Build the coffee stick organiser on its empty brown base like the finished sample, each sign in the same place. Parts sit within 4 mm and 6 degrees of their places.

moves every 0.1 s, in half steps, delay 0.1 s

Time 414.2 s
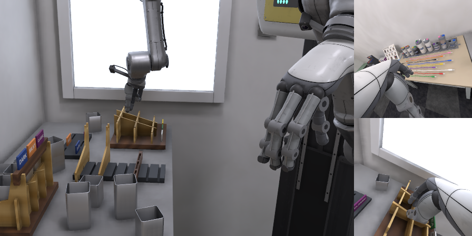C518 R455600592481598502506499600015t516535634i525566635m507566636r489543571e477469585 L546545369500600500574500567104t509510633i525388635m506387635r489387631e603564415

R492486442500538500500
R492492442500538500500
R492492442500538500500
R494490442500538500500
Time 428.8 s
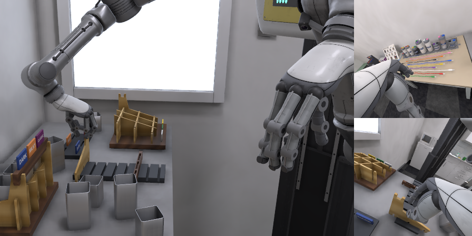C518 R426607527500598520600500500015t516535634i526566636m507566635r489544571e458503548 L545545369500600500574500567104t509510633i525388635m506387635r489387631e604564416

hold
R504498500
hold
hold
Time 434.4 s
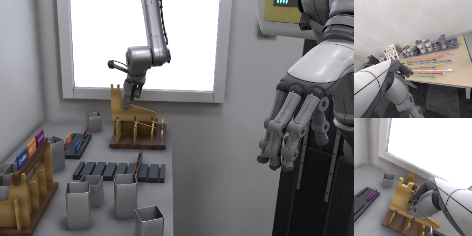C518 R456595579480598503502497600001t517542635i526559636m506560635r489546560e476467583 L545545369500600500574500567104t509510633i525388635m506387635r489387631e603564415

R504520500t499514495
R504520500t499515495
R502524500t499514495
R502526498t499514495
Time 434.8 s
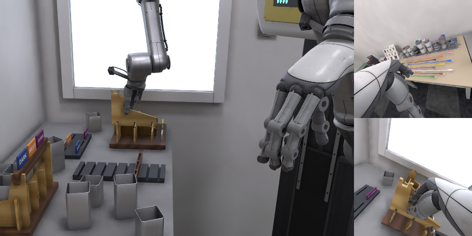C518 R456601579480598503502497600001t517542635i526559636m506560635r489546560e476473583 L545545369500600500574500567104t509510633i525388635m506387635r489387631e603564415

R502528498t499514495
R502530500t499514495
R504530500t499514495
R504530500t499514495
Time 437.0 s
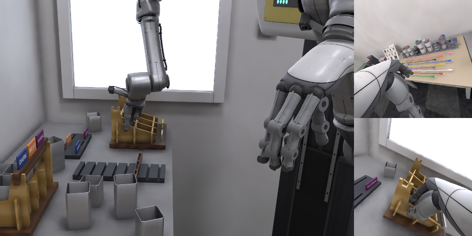C518 R456616579480598503502497600007t516538635i527561636m507562635r489546560e476488581 L545545369500600500574500567104t509510633i525388635m506387635r489387631e603564415

Rr500499507
Ri500501500r500499506
R504486500r500499505
R504470500t500500499r500499504
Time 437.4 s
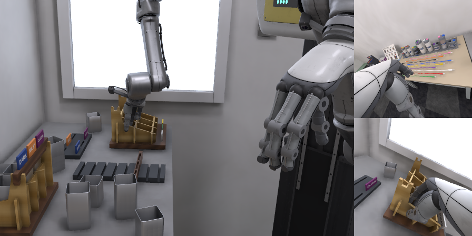C518 R456616579480598503502497600016t516534635i526566635m507567635r489545568e476488581 L545545369500600500574500567104t509510633i525388635m506387635r489387631e603564415

R502450498500502500500t500497499i500504500m500503500
R500432492498508502500t499493499i500507500m500507500
R498428484498520502500t498490500i500510500m500510500
R496436476498530502500t498489500i500510500m500511500
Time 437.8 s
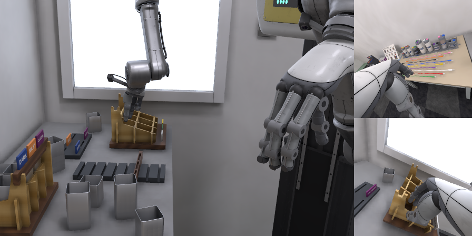C518 R456604578479598504507498600025t515530634i526571635m507572635r489544571e475479582 L545545369500600500574500567104t509510633i525388635m506387635r489387631e603564415

R494450470498534504500t498489500i500511500m500511500
R494464470496536504500t498489500i500511500m500510500
R494476472496536504500t498489500i500511500m500510500
R494480470498536504500t499491500i500509500m500509500
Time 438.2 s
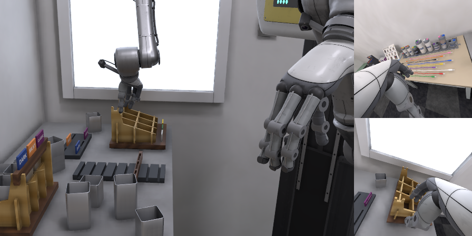C518 R454594572478597507533501595053t513516634i526585635m507585635r489544571e473470580 L545545369500600500574500567104t509510633i525388635m506387635r489387631e603564415

R494482470498536504500
R494482470496536504500
R494482472496536504500
R494482472498536504500
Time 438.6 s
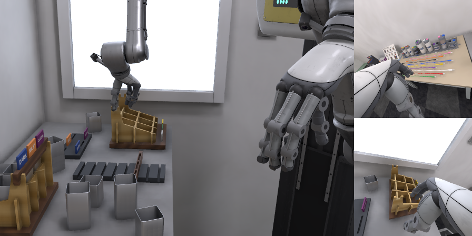C518 R452591565477597511557504582067t512509634i526592635m507593635r489544571e471469578 L545545369500600500574500567104t509510633i525388635m506387635r489387631e603564415

R494482472498536504500
R496484472496536504500
R494482470496536504500
R494482472496536504500
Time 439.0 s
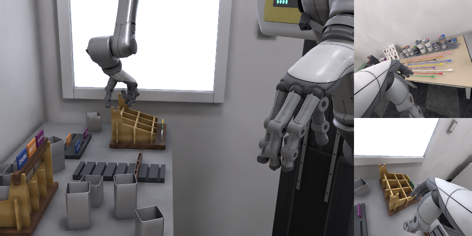C518 R451587559477596515578508563067t512509634i526592635m507593635r489544571e469468576 L545545369500600500574500567104t509510633i525388635m506387635r489387631e603564415

R492482472496536504500
R494482472498534504500
R494482470498534504500
R494482472496536504500
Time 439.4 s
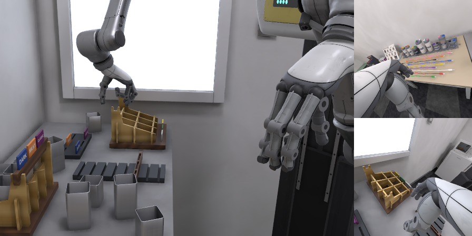C518 R449584553479596519591512539067t512509634i526592635m507593635r489544571e468466575 L545545369500600500574500567104t509510633i525388635m506387635r489387631e603564415

R494482472496536504500
R494482472496536504500
R494482472496536504500
R494482472496536504500
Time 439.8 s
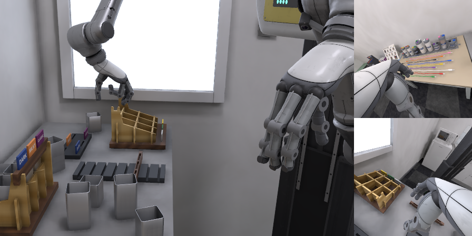C518 R447580547482596522598516512067t512509634i526592635m507593635r489544571e467464574 L545545369500600500574500567104t509510633i525388635m506387635r489387631e603564415

R494482472496534504500
R494482472498534504500
R494484474498534504500
R494484476496532504500
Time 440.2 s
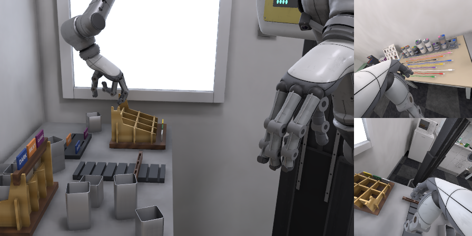C518 R445577541485596525597519485067t512509634i526592635m507593635r489544571e467463574 L545545369500600500574500567104t509510633i525388635m506387635r489387631e603564415

R496486480496526504500
R500490484498518502500
R500494492498510502500
R502496498
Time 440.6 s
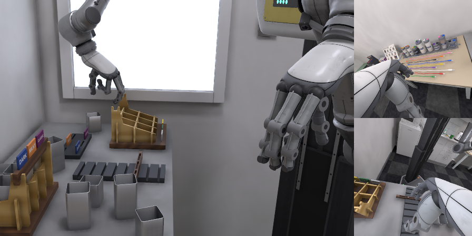C518 R444574537488596525592521468067t512509634i526592635m507593635r489544571e467461574 L545545369500600500574500567104t509510633i525388635m506387635r489387631e603564415

hold
R504498500500500500500
hold
B496503492
B487510475
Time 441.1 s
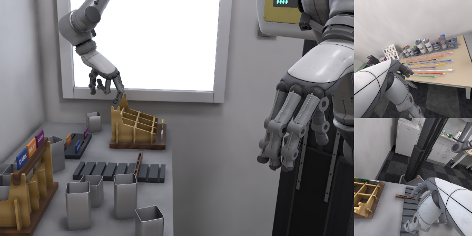C518 R444574537487596525592521467067t512509634i526592635m507593635r489544571e468460574 L545545369500600500574500567104t509510633i525388635m506387635r489387631e603564415

R506496502500500500500 B480517459
B476520453
B478518457
B485512470
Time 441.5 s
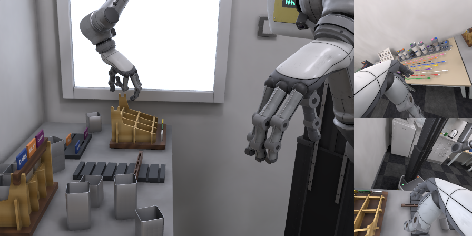C518 R461574553491596526588520457067t512509634i526592635m507593635r489544571e488460587 L544545375500600500581500559104t509510633i525388635m506387635r489387631e606564415

R492502494 B494505488
hold
hold
hold
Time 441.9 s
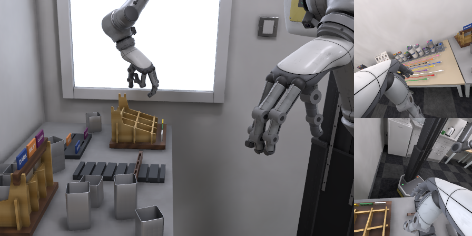C518 R470574560492596526586521453067t512509634i526592635m507593635r489544571e499461593 L544545378500600500584500555104t509510633i525388635m506387635r489387631e608564415

hold
hold
hold
hold
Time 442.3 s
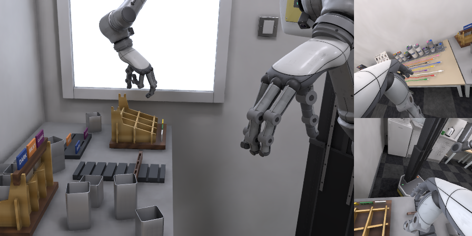C518 R470574560492596527586520453067t512509634i526592635m507593635r489544571e499460593 L543545378500600500584500555104t509510633i525388635m506387635r489387631e608564415

hold
hold
R504500500 L504500500
R506510500e500514500 L506512500e500512500
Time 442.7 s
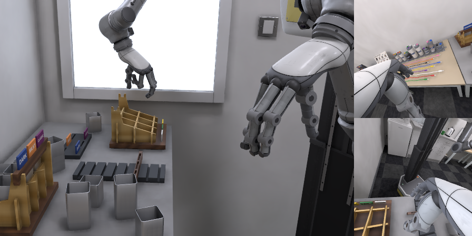C518 R469574560492596527586520453067t512509634i526592635m507593635r489544571e499461593 L543545378500600500584500555104t509510633i525388635m506387635r489387631e608564415

R506526500e500532500 L506528500e498530500
R504538500e498544500 L504540498e498540500
R500544498e498548498 L502544498e502542502
R500540498e498544498 L502542500e500540500
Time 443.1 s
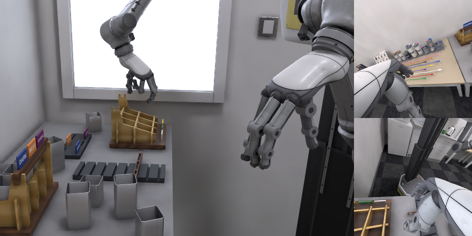C518 R470580560492596527586520453067t512509634i526592635m507593635r489544571e499466593 L543551378500600500584500555104t509510633i525388635m506387635r489387631e608569415

R502528500e500534500 L502530500e490536496
R504510500
hold
hold
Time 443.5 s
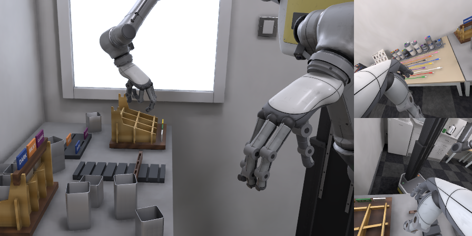C518 R470587560492596527586520453067t512509634i526592635m507593635r489544571e499473593 L543557378500600500584500555104t509510633i525388635m506387635r489387631e607577415

hold
hold
R500500494500506500500
R498502486500512502500
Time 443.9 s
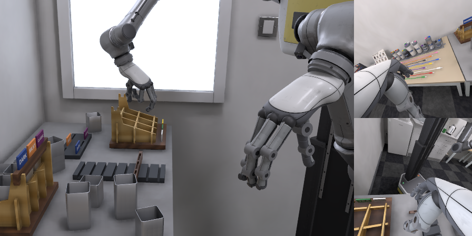C518 R470587560492596527586520453067t512509634i526592635m507593635r489544571e499473593 L543557378500600500584500555104t509510633i525388635m506387635r489387631e608576415

R496504478498518504500
R494506472498524504500
R492508466498530504500
R490508460496536504500
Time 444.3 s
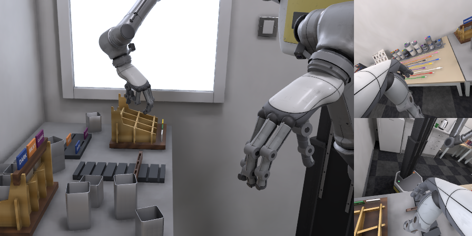C518 R468588556494596527578521441067t512509634i526592635m507593635r489544571e498474593 L543557378500600500584500555104t509510633i525388635m506387635r489387631e608576415

R490508458496538506500
R490510458496536506500
R490510458496536506500
R490508460496536506500
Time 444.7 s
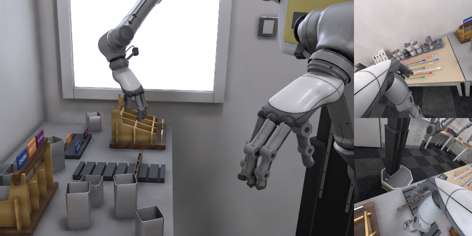C518 R466591546498597526558522422067t512509634i526592635m507593635r489544571e497477592 L543557378500600500584500555104t509510633i525388635m506387635r489387631e608576415

R490508460496536506500
R490508458496536506500
R490510458498536506500
R490510458498536506500
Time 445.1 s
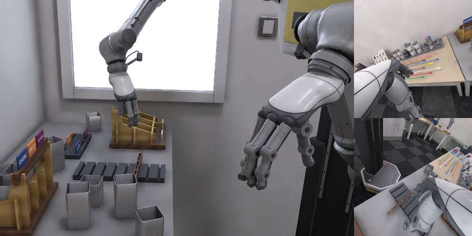C518 R463593537502597524533522408067t512509634i526592635m507593635r489544571e497479592 L543557378500600500584500555104t509510633i525388635m506387635r489387631e608576415

R490508460496536506500
R490508460496536506500
R490510460496538506500
R490510460496536506500
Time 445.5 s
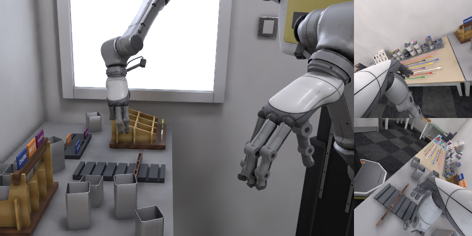C518 R460596528505598521506521402067t512509634i526592635m507593635r489544571e496482591 L543557378500600500584500555104t509510633i525388635m506387635r489387631e608576415

R490510460498536506500
R490510460498536506500
R492510458496536508500
R492510460496536508500
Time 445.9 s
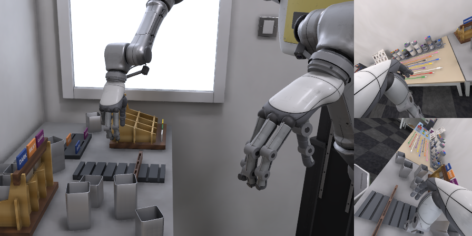C518 R458598519507598518477519404067t512509634i526592635m507593635r489544571e496489591 L543557378500600500584500555104t509510633i525388635m506387635r489387631e608576415

R492510460496538506500
R490510460498538506500
R490510460498536508500
R490510460498536508500
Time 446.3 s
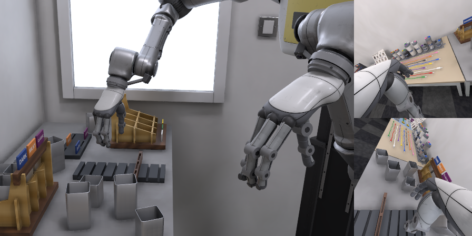C518 R455601510508599513450515415067t512509634i526592635m507593635r489544571e500502591 L543557378500600500584500555104t509510633i525388635m506387635r489387631e608576415

R490510460498536506500
R490510462498536506500
R490512460498538506500
R490512460498538506500
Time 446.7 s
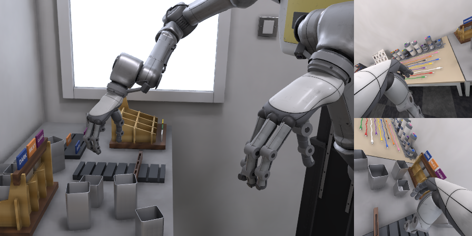C518 R453603501507599509428511431067t512509634i526592635m507593635r489544571e504519588 L543557378500600500584500555104t509510633i525388635m506387635r489387631e608576415

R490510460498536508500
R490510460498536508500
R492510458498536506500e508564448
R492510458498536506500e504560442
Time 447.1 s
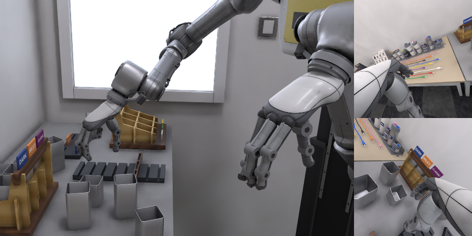C518 R450606492505600505411507454067t512509634i526592635m507593635r489544571e508536580 L543557378500600500584500555104t509510633i525388635m506387635r489387631e608576415

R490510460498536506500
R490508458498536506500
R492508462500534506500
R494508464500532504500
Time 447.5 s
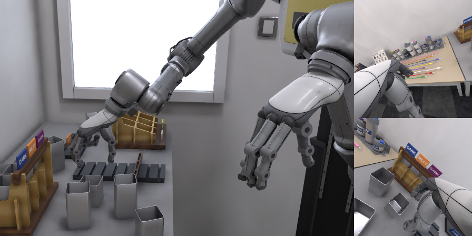C518 R447608483503600501402503481067t512509634i526592635m507593635r489544571e510549567 L543557378500600500584500555104t509510633i525388635m506387635r489387631e608576415

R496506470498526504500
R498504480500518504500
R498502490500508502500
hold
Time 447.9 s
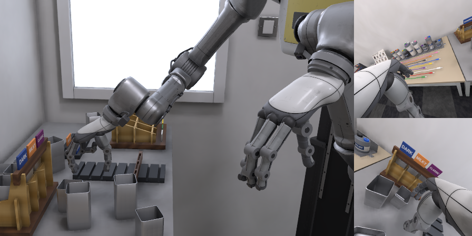C518 R445610476500600500400500501067t512509634i526592635m507593635r489544571e511556556 L543557378500600500584500555104t509510633i525388635m506387635r489387631e608576415

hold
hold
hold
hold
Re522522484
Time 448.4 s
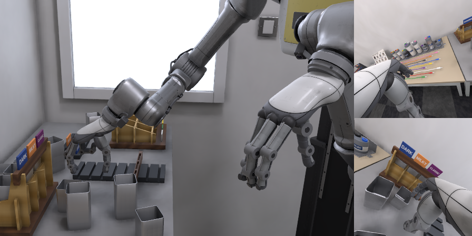C518 R445611476500600500400500501067t512509634i526592635m507593635r489544571e511557555 L543557378500600500584500555104t509510633i525388635m506387635r489387631e608576415

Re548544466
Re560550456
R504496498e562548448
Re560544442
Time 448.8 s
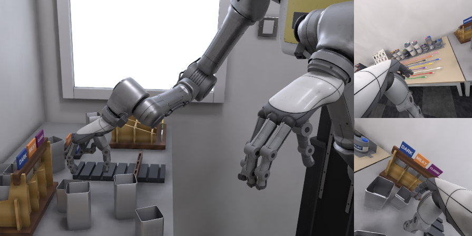C518 R445610476500600500400500501067t512509634i526592635m507593635r489544571e520564550 L543557378500600500584500555104t509510633i525388635m506387635r489387631e607576415

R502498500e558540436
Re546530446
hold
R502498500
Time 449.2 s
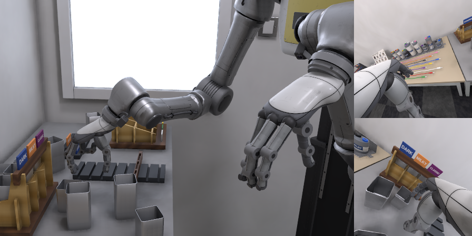C518 R445610476500600500400500501067t512509634i526592635m507593635r489544571e532572538 L543557378500600500584500555104t509510633i525388635m506387635r489387631e607576415

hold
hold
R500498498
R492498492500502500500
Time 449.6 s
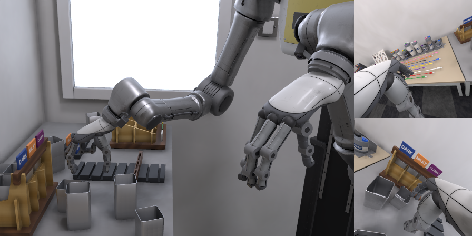C518 R445610476500600500400500501067t512509634i526592635m507593635r489544571e533573537 L543557378500600500584500555104t509510633i525388635m506387635r489387631e607576415

R480498486500504500500
R464496476500506500500
R452498470500506500500
R456498470500506502500
